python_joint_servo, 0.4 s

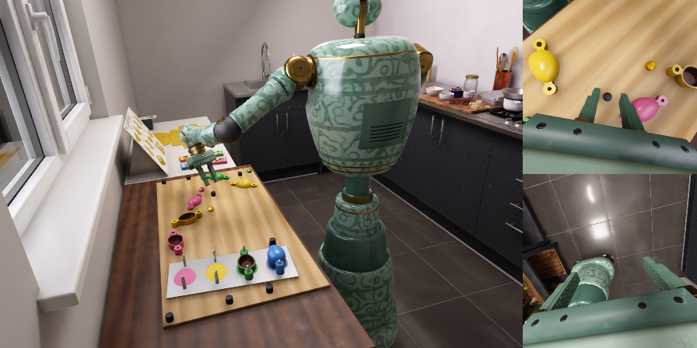R joints 22 10 -3 99 117 164 110, 434 -279 104, 0 0 -100, 0 -100 0, 110. L joints -26 57 23 83 120 -137 64, 150 575 76, -43 -25 -87, -51 86 1, 34. Torso joints 451. Base. Camera -1219 704 695, 89 -22 -40, -27 -96 -6
right.servo_j([0.388, 0.178, -0.047, 1.735, 2.048, 2.867, 1.925])
right.gripper.move(0.110)
left.servo_j([-0.449, 0.996, 0.410, 1.444, 2.093, -2.400, 1.120])
left.gripper.move(0.034)
torso.move(0.451)
base.move(0.000, 0.000, 0.000)

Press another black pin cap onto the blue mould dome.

right.servo_j([0.388, 0.177, -0.047, 1.734, 2.048, 2.867, 1.925])
left.servo_j([-0.410, 0.978, 0.379, 1.408, 2.061, -2.393, 1.092])
